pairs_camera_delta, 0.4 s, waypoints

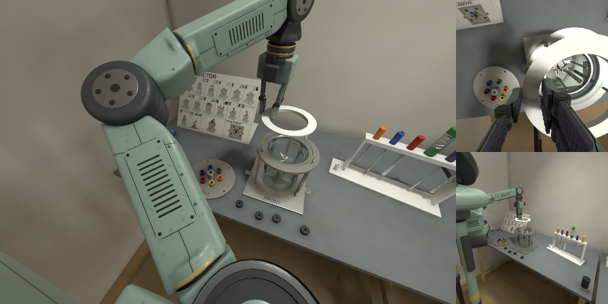R 121 -126 508, -1 71 70, 86 36 -35, 25. Base. Head 22 45. Camera 1351, 0 -71 -70

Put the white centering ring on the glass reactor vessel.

position x=+19 y=+29 z=+7 rotation rx=-0.2 ry=-1.9 rz=-2.7 grip=-25 | base forward=+0 left=+0 turn_left=+0.0
